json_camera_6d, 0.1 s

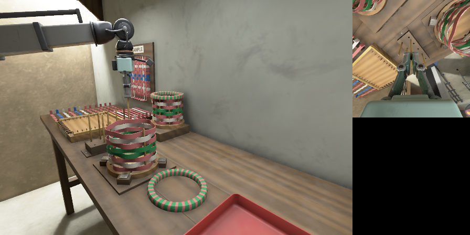R -191 -93 718, 0 96 28, 11 28 -95, 4. Base. Camera 327, 0 -96 -28
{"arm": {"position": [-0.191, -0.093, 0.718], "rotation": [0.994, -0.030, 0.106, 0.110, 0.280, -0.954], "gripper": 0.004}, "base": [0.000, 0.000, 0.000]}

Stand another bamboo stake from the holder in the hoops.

{"arm": {"position": [-0.182, -0.145, 0.679], "rotation": [0.994, -0.029, 0.107, 0.110, 0.278, -0.954], "gripper": 0.000}, "base": [0.000, 0.000, 0.000]}
